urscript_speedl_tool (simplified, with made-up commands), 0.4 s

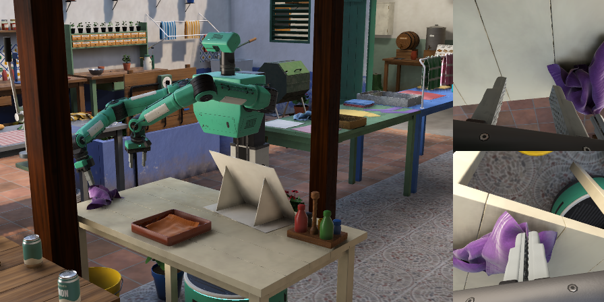R -656 811 2700, 31 95 -5, 18 -1 98, 2. L -425 710 2656, -9 98 18, -89 0 -46, 51. Base. Camera 887, 0 24 97, 100 1 0

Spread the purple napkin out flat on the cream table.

right: speedl(in_tool([-0.033, -0.010, -0.041, 0.03, 0.04, 0.06]), a=5)
right: rq_move(255)
left: speedl(in_tool([0.004, -0.017, -0.009, -0.08, -0.08, -0.20]), a=5)
left: rq_move(137)
set_base([0.000, 0.000, 0.000])
